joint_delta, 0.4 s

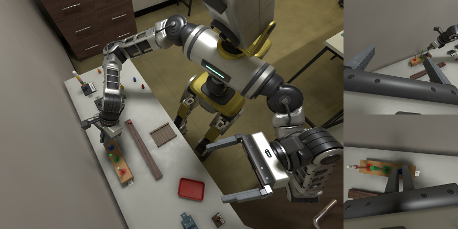R joints 55 45 -59 108 -136 82 51, 528 -193 952, 53 3 -85, 6 -100 0, 10. L joints 41 48 10 143 -103 86 5, 383 189 1244, 77 -56 -31, -64 -71 -30, 110. Torso joints 442. Base. Camera 499 133 1634, -34 -27 -90, -67 74 3

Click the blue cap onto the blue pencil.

R498500499500499498500516 L499500500500500500500500 B500500500
